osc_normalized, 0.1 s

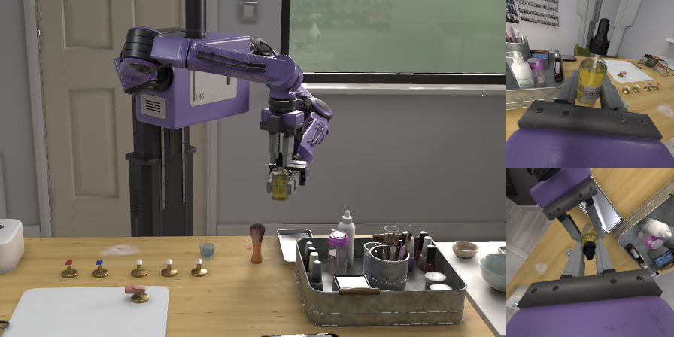R 562 -210 992, 0 0 -100, 98 18 0, 23. L 564 -213 923, 44 -90 -9, -90 -44 0, 41. Camera 1590 -1496 1483, -63 72 -30, 75 66 2

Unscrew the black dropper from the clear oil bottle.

[0.000, 0.000, 0.000, 0.000, 0.000, 0.000, 0.23, 0.000, 0.000, 0.000, 0.000, 0.000, 0.000, 0.34]
